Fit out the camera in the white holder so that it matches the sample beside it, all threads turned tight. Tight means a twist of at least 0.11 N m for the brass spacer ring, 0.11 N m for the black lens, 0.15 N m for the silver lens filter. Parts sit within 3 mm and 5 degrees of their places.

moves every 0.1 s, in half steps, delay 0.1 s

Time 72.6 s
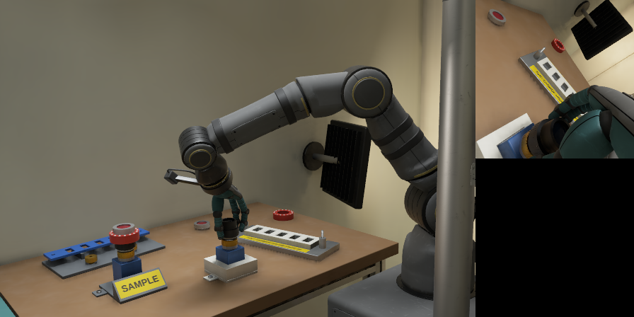C510 R491583503500600500539500592046t513510604i518568605m503569605e558511480

R502498499500354500500
R502498499500354500500
R502498499500354500500
R502498499500358500500
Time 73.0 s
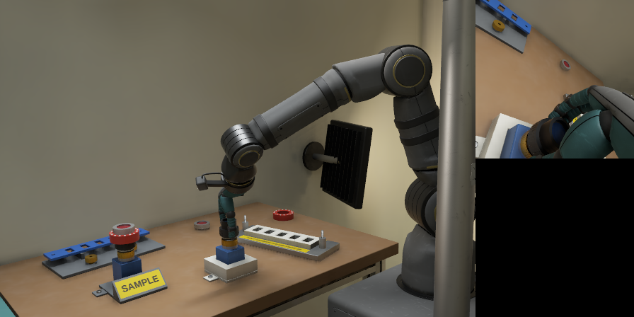C510 R491583503501600499470501596046t513510604i518568605m503569605e571505481

R503498501501370502500
R501498502499384503500
R500498504499402503500
R498496505499414503500
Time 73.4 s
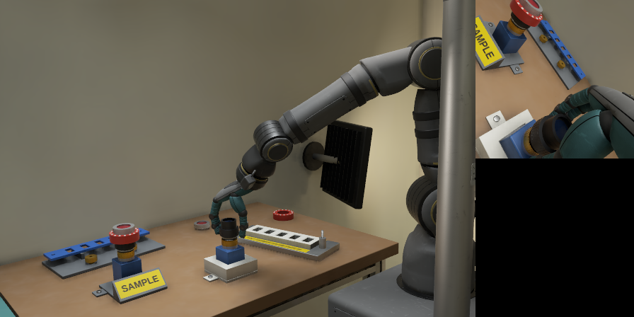C510 R492583502502600500412502547046t513510604i518568605m503569605e586502483

R497496508500424504500
R498496505499426503500
R498498505501422502500
R498498501501414502500
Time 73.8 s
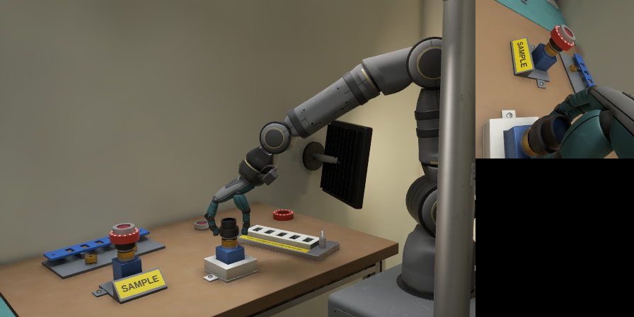C510 R492583503502600500400502507046t513510604i518568605m503569605e585502484

R496496502499398503500
R496496502497382503500
R496496502497368503500
R497496499497358503500e392534523
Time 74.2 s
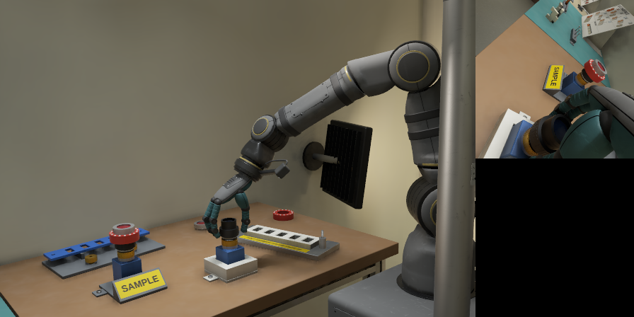C510 R491583503502600501413502450046t513510604i518568605m503569605e576504486

R500498500497354503500
R500500500498354501500
R503500501497354499500
R503500501499354498500
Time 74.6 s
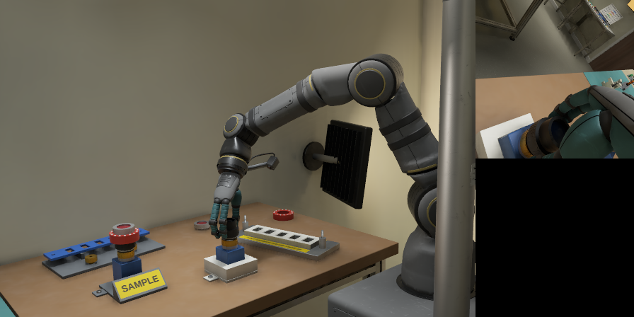C510 R491582503500600501476501403046t513510604i518568605m503569605e559511491

R503500503499354498500
R503500503499354498500t500503500i500497500m501497500e422566506
R503500503499360498500t500505500i500495500m501495500
R503500501499374498500t500505500i500495500m500495500
